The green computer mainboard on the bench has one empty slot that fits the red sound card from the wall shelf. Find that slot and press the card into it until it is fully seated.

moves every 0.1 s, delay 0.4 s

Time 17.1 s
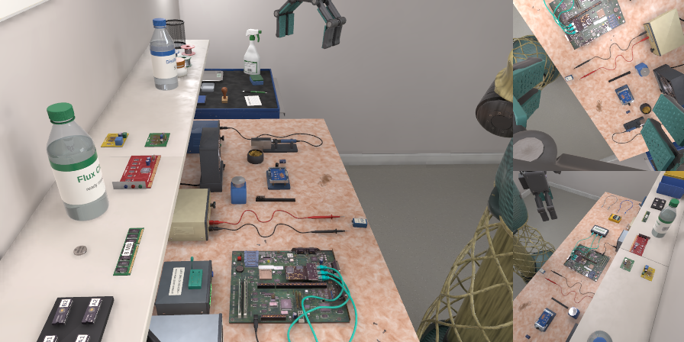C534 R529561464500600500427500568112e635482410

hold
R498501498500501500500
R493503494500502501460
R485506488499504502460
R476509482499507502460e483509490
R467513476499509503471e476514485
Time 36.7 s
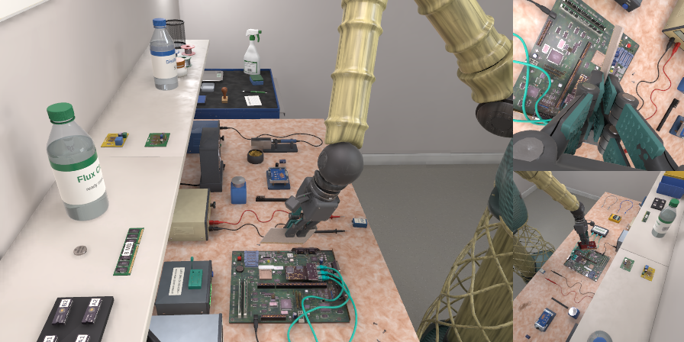C534 R529661418478596517482478596002e565508476

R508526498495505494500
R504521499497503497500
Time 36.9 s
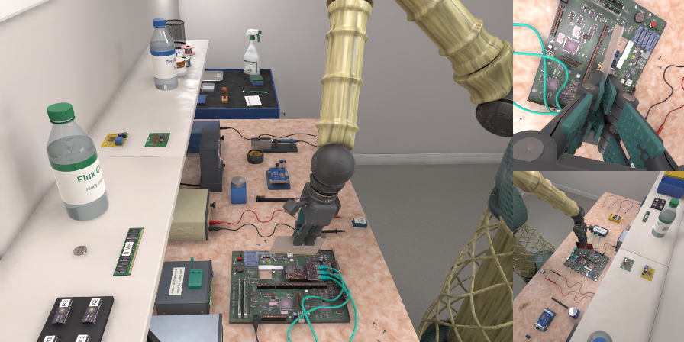C534 R534667418490599509491490599002e560516485

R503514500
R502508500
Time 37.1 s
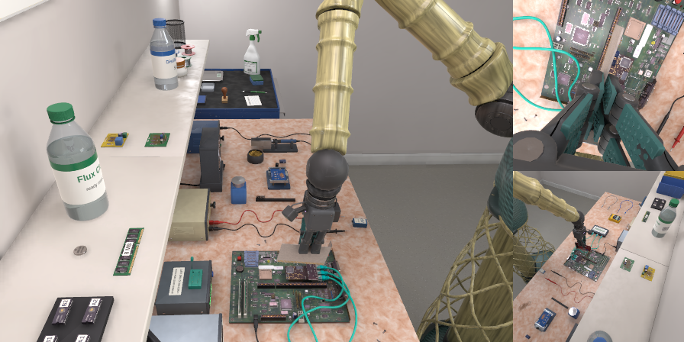C534 R537674417498600503497497600002e556522490

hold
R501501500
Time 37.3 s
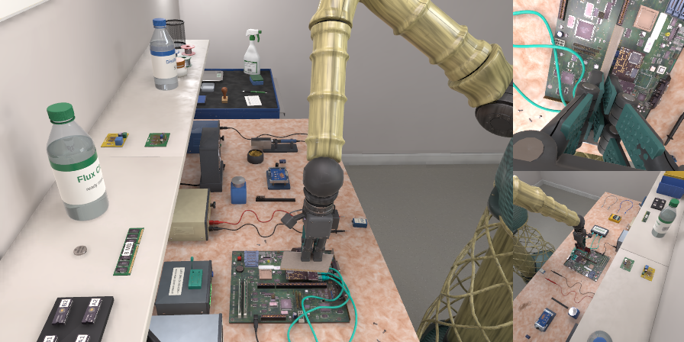C534 R538679417500600501499499600002e553526490

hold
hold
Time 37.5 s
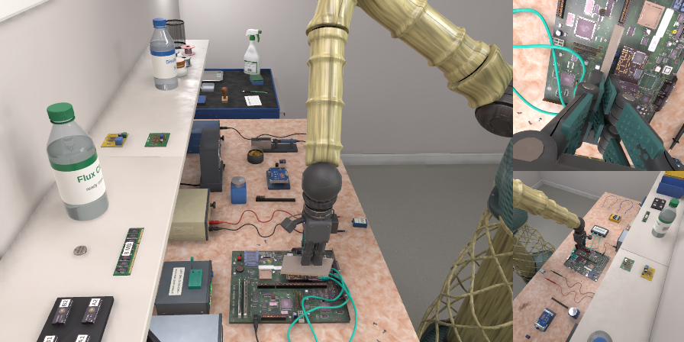C534 R538681417500600500499500600002e552527489

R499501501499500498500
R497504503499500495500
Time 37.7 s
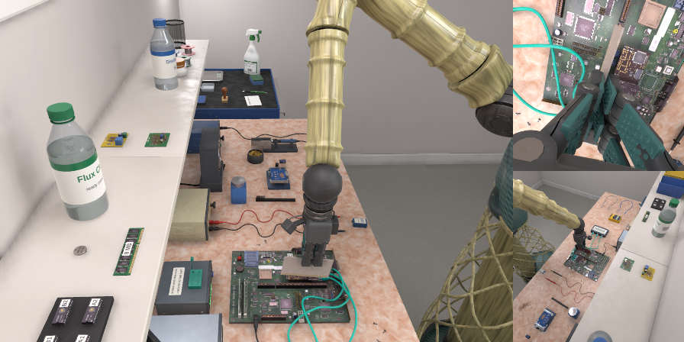C534 R538681417500600500499500600002e552527489

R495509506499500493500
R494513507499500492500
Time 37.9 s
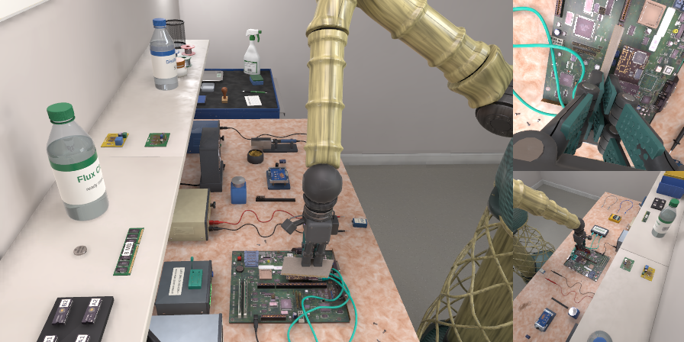C534 R538681417500600500499500600002e552528489

R496515505499500494500
R498514502499500497500e493514502
